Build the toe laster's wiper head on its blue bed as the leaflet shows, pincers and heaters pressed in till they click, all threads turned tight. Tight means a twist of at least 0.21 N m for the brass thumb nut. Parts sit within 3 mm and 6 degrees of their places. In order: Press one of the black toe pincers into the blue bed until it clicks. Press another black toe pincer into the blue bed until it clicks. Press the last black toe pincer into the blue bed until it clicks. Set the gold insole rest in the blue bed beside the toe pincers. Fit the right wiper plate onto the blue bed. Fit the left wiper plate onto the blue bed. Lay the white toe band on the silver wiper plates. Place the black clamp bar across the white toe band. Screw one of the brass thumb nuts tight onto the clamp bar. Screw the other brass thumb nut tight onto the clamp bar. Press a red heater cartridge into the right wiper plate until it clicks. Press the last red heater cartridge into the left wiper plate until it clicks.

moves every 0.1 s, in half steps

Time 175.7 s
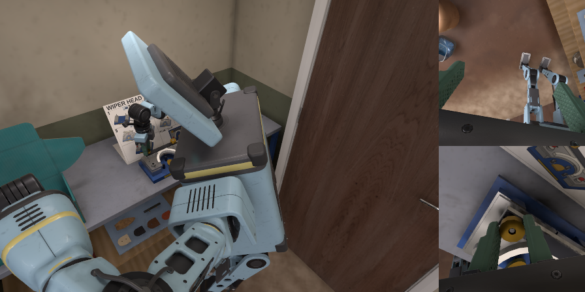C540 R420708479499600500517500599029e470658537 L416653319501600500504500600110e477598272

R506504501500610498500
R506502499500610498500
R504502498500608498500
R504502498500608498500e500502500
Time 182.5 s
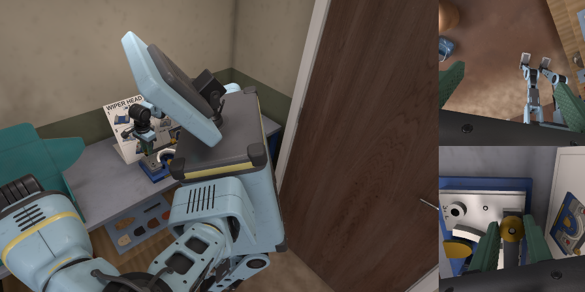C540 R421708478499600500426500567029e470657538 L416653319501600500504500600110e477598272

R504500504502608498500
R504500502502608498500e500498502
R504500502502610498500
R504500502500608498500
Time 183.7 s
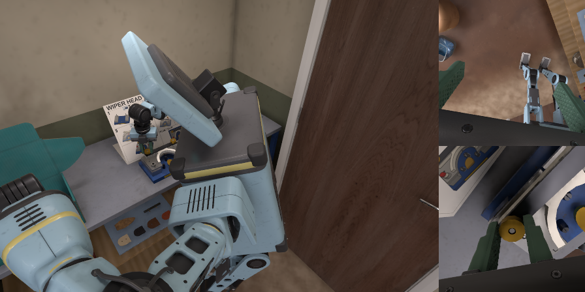C540 R421708479500600500600500499029e470660537 L417653319501600500504500600110e477598272

R502500500500524500500
hold
hold
R500500500500498498510
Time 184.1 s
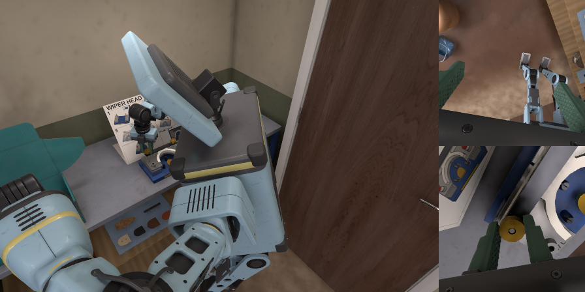C540 R421708479500600500599501488029e471660537 L416653319501600500504500600110e477598272

R500500500500500498507
R500500498500500500500
hold
R500500500500492500500
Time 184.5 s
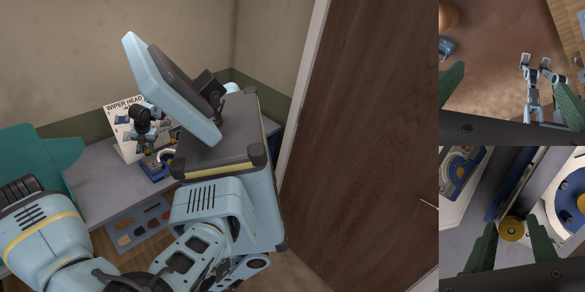C540 R421708479500600500599500488036e470660537 L417653319501600500504500600110e477598272

R500500500500454500500
R500500500500414500500e500490502
R500500500500396500500
R500500500498392500500
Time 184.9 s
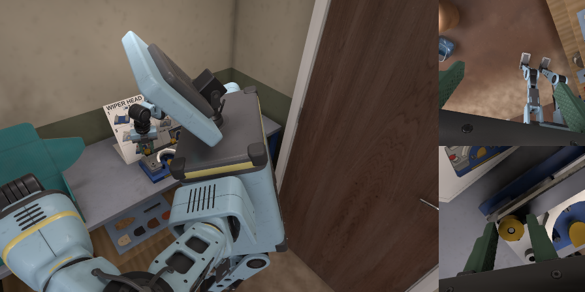C540 R421708479500600501592500540036e470659537 L417653319501600500504500600110e477598272

R500502500498392500500
R500500502500392500500
R500498502500392500500
R500500500500392500500e498490502
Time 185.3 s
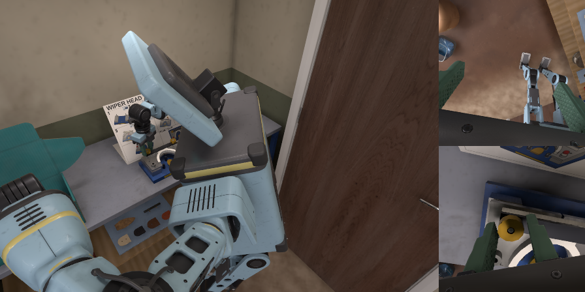C540 R421708479500600500534500594036e470658537 L417653319501600500504500600110e477598272

R500500500500392500500
R500500500500390500500
R500500500498392500500
R500500500498392500500
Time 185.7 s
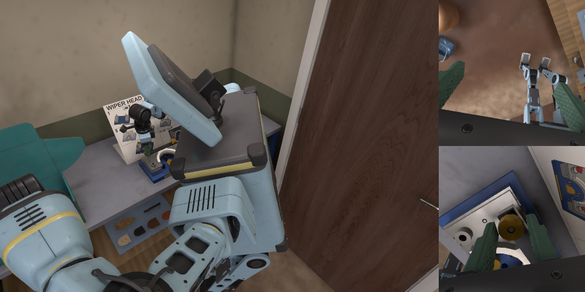C540 R421708479500600500455500589036e470657538 L417653319501600500504500600110e477598272

R500498500500392500500
R500500500500392500500e496490500
R500500500500392500500
R500500500500392500500
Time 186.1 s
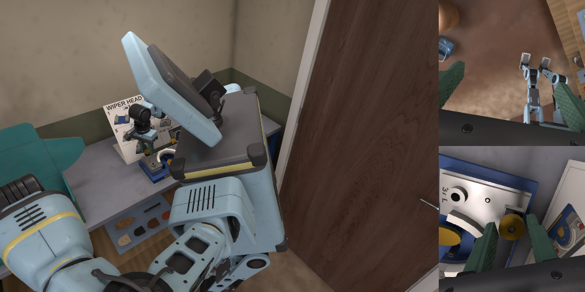C540 R421708479500600500404500528036e470656538 L417653319501600500504500600110e477599272

R500500500500392500500
R500500500498392500500
R500500500498390500500
R500500500500390500500
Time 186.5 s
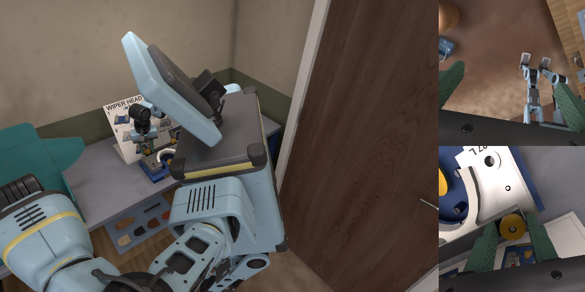C540 R421708479500600500414500450036e470656538 L417653319501600500504500600110e477599272

R500500500500392500500e498492500
R500500500500392500500
R500500500498392500500
R500502500498392500500
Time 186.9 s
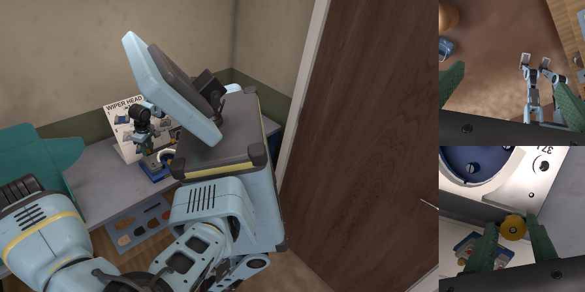C540 R421708479500600500477500403036e470655538 L417653319501600500504500600110e477598272

R500500500500392500500
R500500500500400500500e496490500
R500500500500436500500
hold
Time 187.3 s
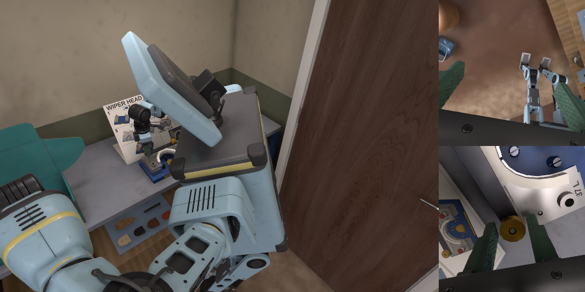C540 R421708479500600501543500410036e469653538 L417653319501600500504500600110e477599272

hold
R500500500500500500464
hold
hold
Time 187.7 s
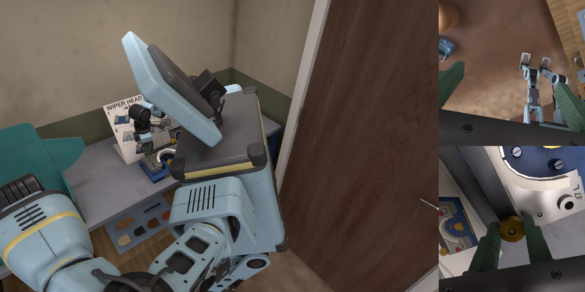C540 R421708479500600501545500411028e469653538 L417653319501600500504500600110e477598272

hold
R498500502500508500500
R498500502500546500500
R498500502500586500500
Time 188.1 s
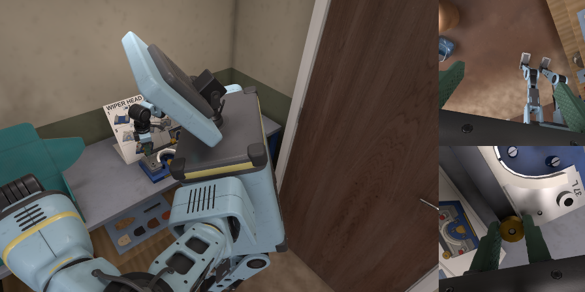C540 R421708479500600501539500408027e469654538 L417653319501600500504500600110e477599272

R498500502500606500500
R498500502502610500500
R498500502502610500500
R498500502502610500500
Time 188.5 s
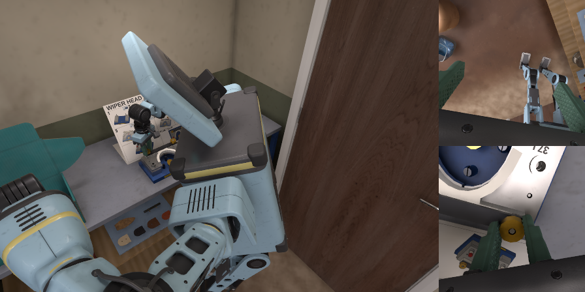C540 R421708478500600500455500411027e470655538 L417653319501600500504500600110e477599272

R498500504502610500500e500498500
R498500504502610500500
R500500504502610500500
R500500504502610500500
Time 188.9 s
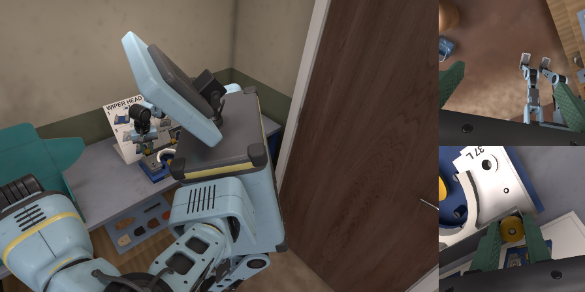C540 R421709478500600499404499472027e470656538 L417653319501600500504500600110e477598272

R500500504502610498500
R500500504502610498500e498500500
R502500504502610498500
R502500504502610498500
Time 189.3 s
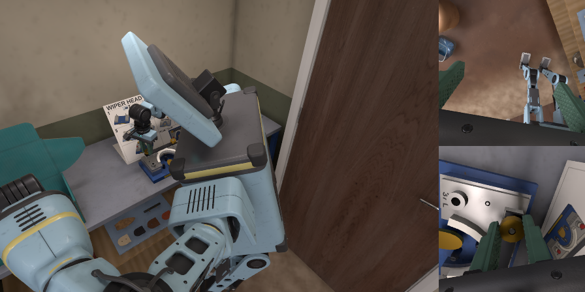C540 R421709478499600499413499550027e470656538 L417653319501600500504500600110e477599272

R502500504502610498500
R502500504502610498500
R504500504502610496500e498500498
R504500502502610496500
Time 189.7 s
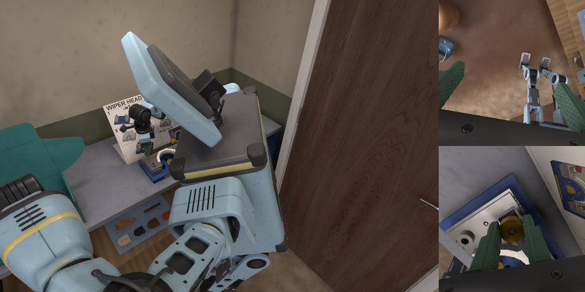C540 R420709479499600500477500597027e470657538 L417653319501600500504500600110e477598272

R504500502500610498500
R504500502500608498500
R504500502500608498500
R504500500500610498500e498500500
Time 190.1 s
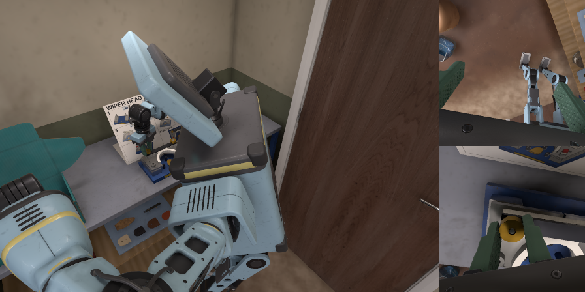C540 R420709479499600500555500583027e471659537 L416653319501600500504500600110e477598272

R504500500500610498500
R502500500500608498500
R502500500500608498500
R502500500500600498500
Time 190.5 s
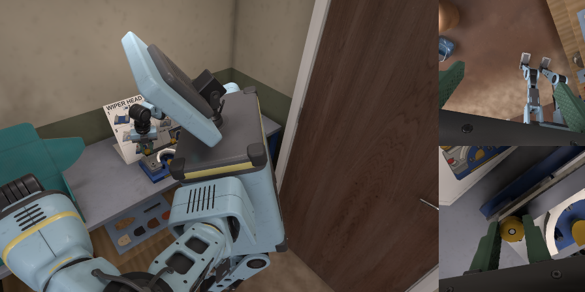C540 R421709479499600500599501516027e471660537 L417653319501600500504500600110e477599272

R502500500500562498500
R500500500500524498500
hold
hold
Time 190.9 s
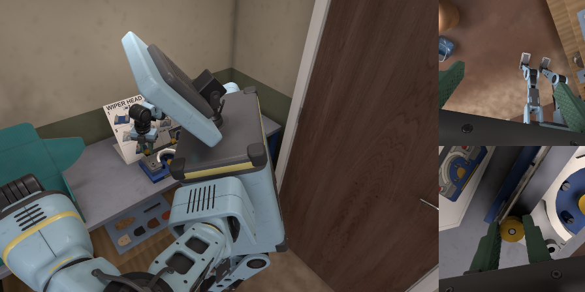C540 R421709479499600500599501488027e471660537 L417653319501600500504500600110e477599272

R500500500500500498510
R500500500500500498509
hold
hold
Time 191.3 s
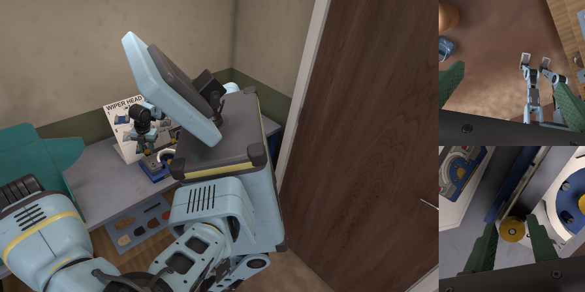C540 R421709479500600500599500488036e470660537 L417653319501600500504500600110e477599272

R500500498500492500500
R500500498500454500500e498490502
R500500500500414500500
R500498502500396500500
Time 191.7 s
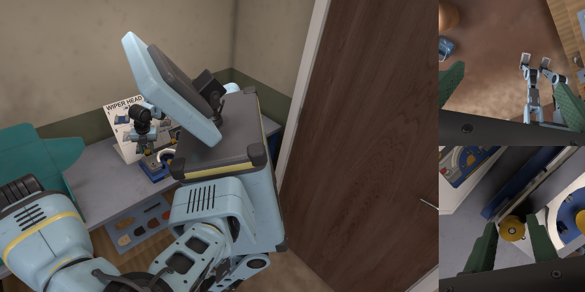C540 R421709479500600501598500521036e470659537 L417653319501600500504500600110e477599272

R502500500500392498500
R502500500498390498500
R500500500498392500500
R500500502500392500500
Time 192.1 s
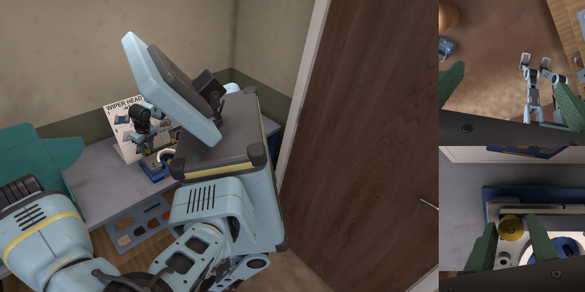C540 R421709479500600500552500586036e470659537 L417653319501600500504500600110e477599272

R500500500500392500500e500490502
R500500500498392500500
R498500500498392500500
R500502500500392500500
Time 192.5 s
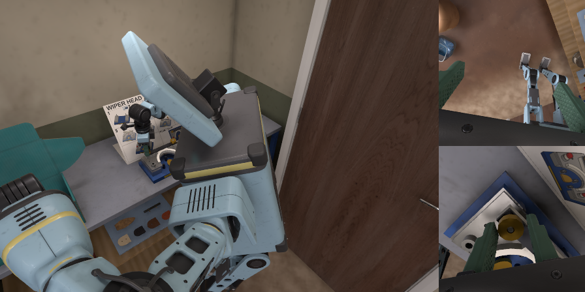C540 R421709479500600500473500596036e470657538 L417653319501600500504500600110e477598272

R500500500500392500500
R500498500500392500500
R500500500500392500500e500490502
R500500500498392500500
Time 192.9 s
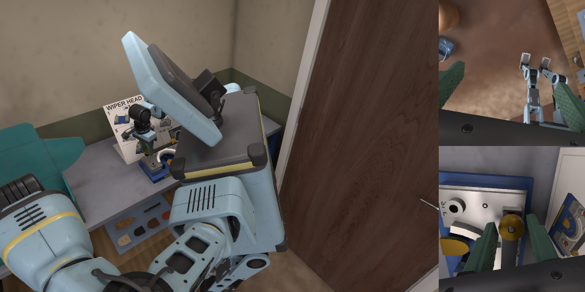C540 R421709479500600500412500547036e470656538 L417653319501600500504500600110e477598272

R500500500498392500500
R500500500500392500500
R500500500500392500500
R500500500500392500500
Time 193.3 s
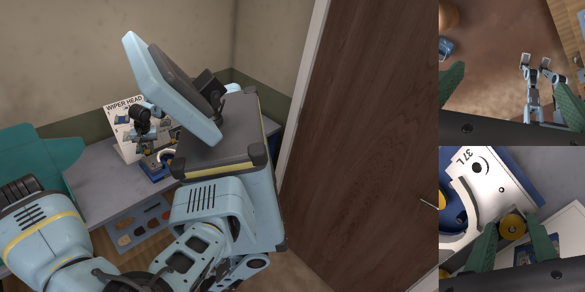C540 R421709479500600500405500468036e470656538 L417653319501600500504500600110e477598272

R500500500498392500500e500492502
R500500500498392500500
R500500500500392500500
R500500500500392500500
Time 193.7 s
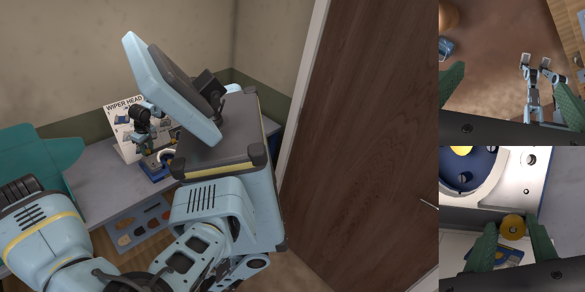C540 R421709479500600500449500414036e470655538 L417653319501600500504500600110e477598272

R500500500498392500500
R500500500498392500500
R500500500500398500500e498490502
R500500500500436500500
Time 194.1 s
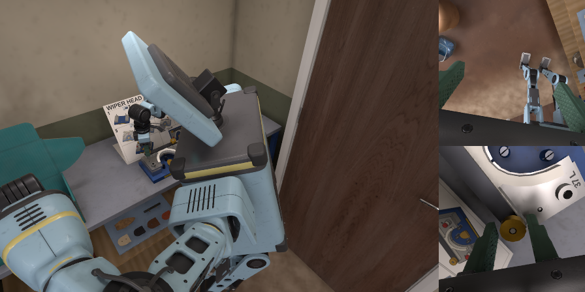C540 R421709479500600501535500406036e469654538 L417653319501600500504500600110e477598272

hold
hold
R500500500500500500464
hold
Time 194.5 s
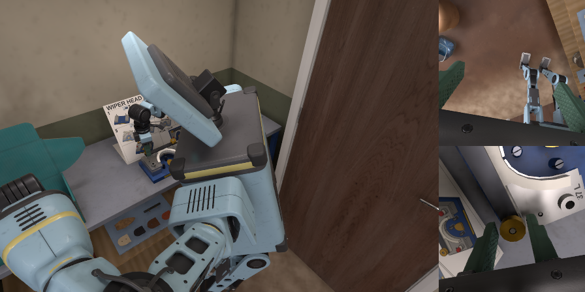C540 R421709479500600500545500410030e469654538 L417653319501600500504500600110e477599272

hold
hold
R500500502500508500500
R500500502500546500500
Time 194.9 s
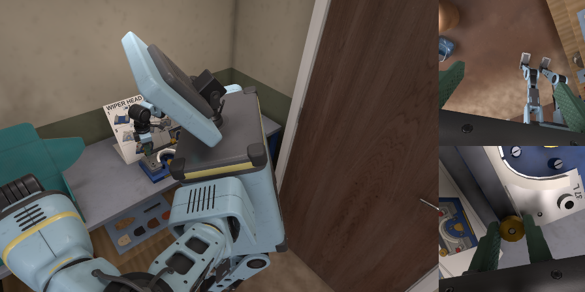C540 R421709479500600500543500410029e469654538 L417653319501600500504500600110e477599272

R500500502500586500500
R500500502502606500500
R498500502502610500500
R498500502502610500500
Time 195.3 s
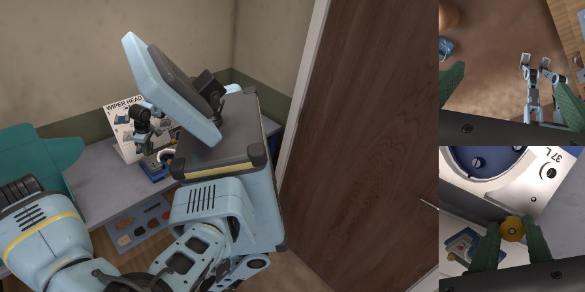C540 R421709479500600500473500404029e470655538 L417653319501600500504500600110e477599272

R500500504502608500500e500498500
R500500504502608500500
R500500504502610500500
R500500504502610498500
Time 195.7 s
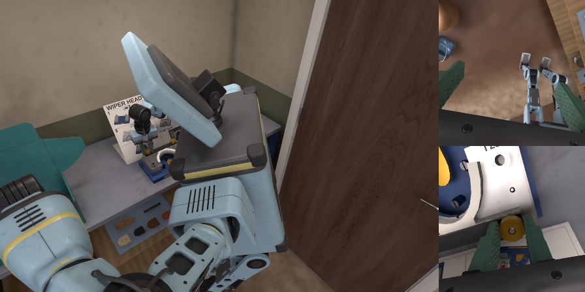C540 R421709478500600499412499453029e470655538 L417653319501600500504500600110e477599272

R500500504502610498500
R500500504502610498500
R500500504502610498500e498498500
R502500504502610498500
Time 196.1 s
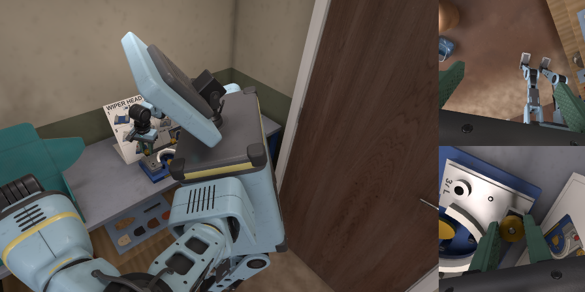C540 R421709478499600499405500532028e470656538 L417653319501600500504500600110e477599272

R502500504502610498500
R502500504502608498500
R502500504502610498500
R502500504502610498500
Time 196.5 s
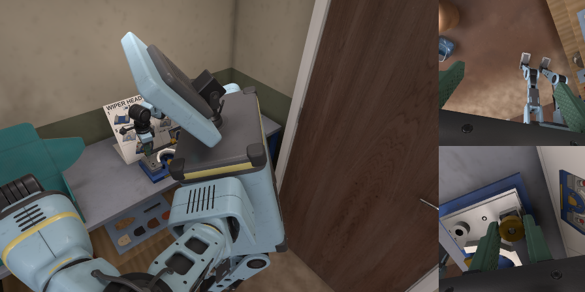C540 R421709479499600500458500591028e470658538 L416653319501600500504500600110e477599272

R502500504502610500500e500498500
R502500502502610500500
R502500502502610498500
R502500502502608498500
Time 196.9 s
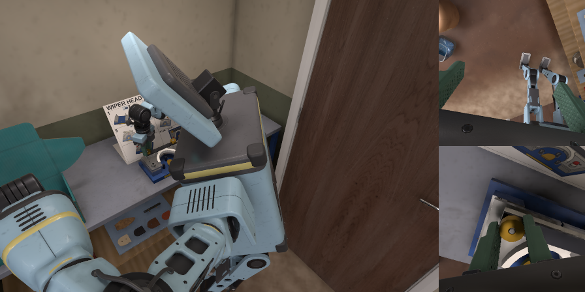C540 R421709479499600500538500592028e470658538 L417653319501600500504500600110e477599272

R502500502502608498500
R502500502502608500500e500500500
R502500502502608500500
R502500500502608498500
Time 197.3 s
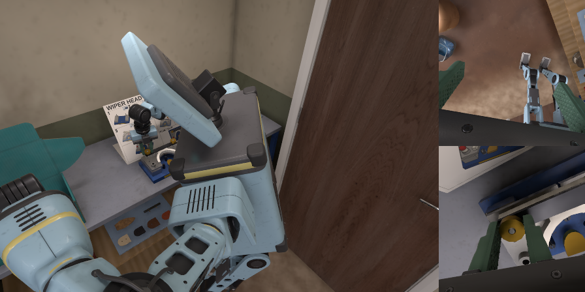C540 R421709479499600500593500536028e470659537 L417653319501600500504500600110e477599272

R502500500500602498500
R502500500500564500500
R500500500500522500500
hold
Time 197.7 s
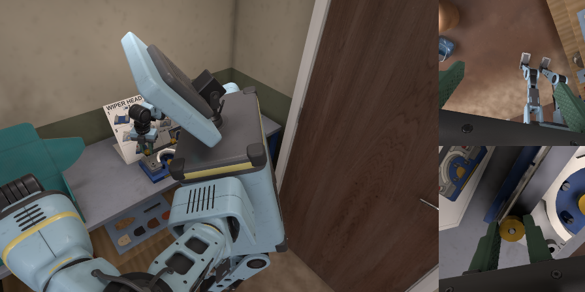C540 R421709479500600500599500489028e470660537 L416653319501600500504500600110e477599272

hold
R500500500500500500510
R500500500500500500507
hold
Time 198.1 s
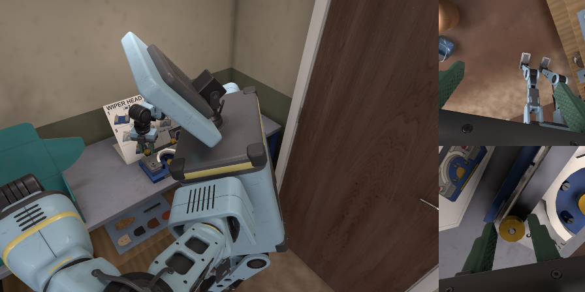C540 R421709479500600500599500488037e470660537 L417653319501600500504500600110e477599272

hold
R500500500500476500500
R500500500500432500500
R500500500500402500500e498490500
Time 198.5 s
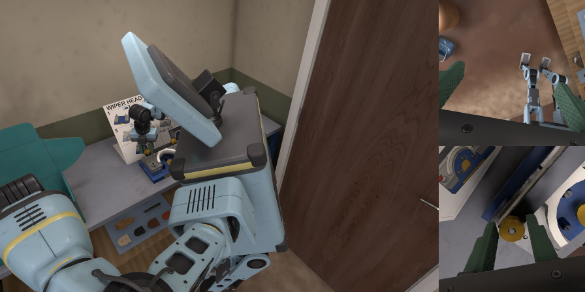C540 R421709479500600500599500512035e470660537 L417653319501600500504500600110e477599272

R500500500500394500500
R500500502500392500500
R502502500500392498500
R500500500498392500500
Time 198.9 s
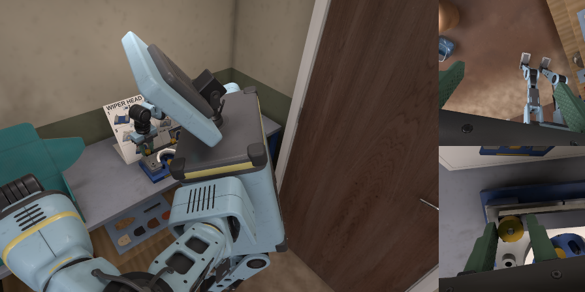C540 R421709479500600501561499580035e470659537 L417653319501600500504500600110e477599272

R500498500498392500500
R500500500500392500500e498490502
R500500500500392500500
R498500500500392500500
